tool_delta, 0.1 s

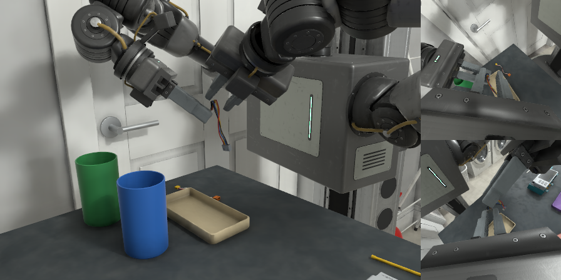R -16 141 614, 78 62 -6, 1 -10 -99, 12. L 14 114 610, -42 58 70, 82 57 2, 24. Camera 1214, -1 29 96, 100 3 0

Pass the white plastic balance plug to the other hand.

R499500499500500502497 L497500506
